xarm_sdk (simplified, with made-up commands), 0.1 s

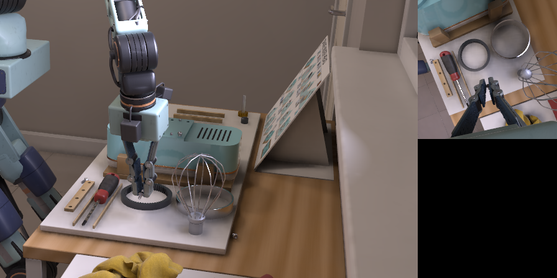R 458 -349 813, 3 19 -98, 99 -16 0, 9. Base. Camera 687 -1519 1366, -8 93 -35, 99 11 6
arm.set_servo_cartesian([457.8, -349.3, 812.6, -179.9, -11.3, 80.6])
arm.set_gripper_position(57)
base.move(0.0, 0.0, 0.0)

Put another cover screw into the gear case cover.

arm.set_servo_cartesian([457.4, -316.1, 824.6, -180.5, -22.4, 77.2])
arm.set_gripper_position(0)
base.move(0.1, 0.1, 0.0)
